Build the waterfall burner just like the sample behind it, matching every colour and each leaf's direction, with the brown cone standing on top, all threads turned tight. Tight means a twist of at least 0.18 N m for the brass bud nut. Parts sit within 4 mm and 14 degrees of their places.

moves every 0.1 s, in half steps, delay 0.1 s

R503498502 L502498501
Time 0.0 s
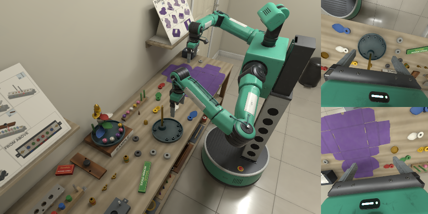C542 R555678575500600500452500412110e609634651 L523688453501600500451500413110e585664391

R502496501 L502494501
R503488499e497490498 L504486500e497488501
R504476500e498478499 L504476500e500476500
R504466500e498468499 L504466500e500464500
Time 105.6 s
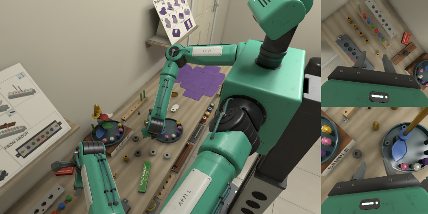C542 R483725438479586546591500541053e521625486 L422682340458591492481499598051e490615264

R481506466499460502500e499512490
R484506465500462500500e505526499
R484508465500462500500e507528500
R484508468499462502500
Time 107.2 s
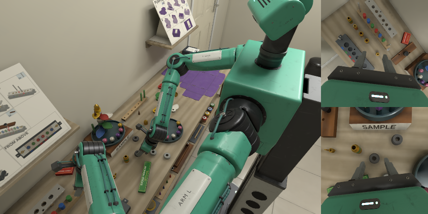C542 R471730416452586516531500595059e523635484 L422682340458591492481499598051e490615264

R503498499
hold
hold
hold
R495508504
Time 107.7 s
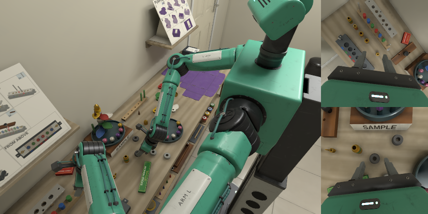C542 R471730416452586515531500595059e523636484 L422682340458591492481499598051e490615264

R485520505500500500495
R481530505
R481536505
R488534505
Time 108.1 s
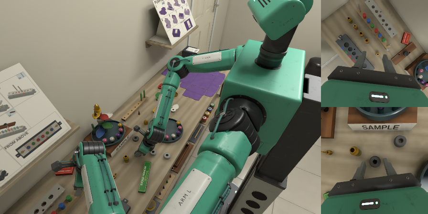C542 R467735417452586516531500595054e524638482 L422682340458591492481499598051e490615265

R498528503
R503514502
hold
hold
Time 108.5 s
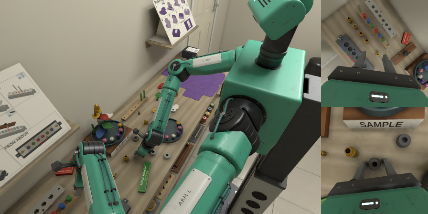C542 R466740417452586516531500595054e525642480 L422682340458591492481499598051e490615265

R503500499500500500460
R503500499500500500460
R504500500500500500460
R504500500500500500490
R503500502498500499490
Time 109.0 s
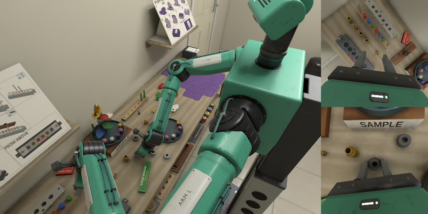C542 R466740417452586516531500595038e525642480 L422682340458591492481499598051e490615265

R503500502498500499490
hold
hold
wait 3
R502486501
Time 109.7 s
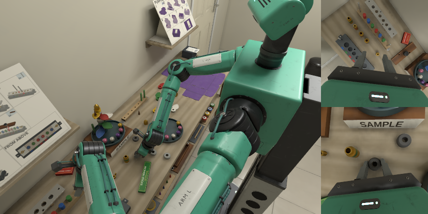C542 R466740417452586515530500595038e525642480 L422682340458591492481499598051e490615265

R505468503
R520446509500502500500
R537432520500504500500
R556428531500506500500
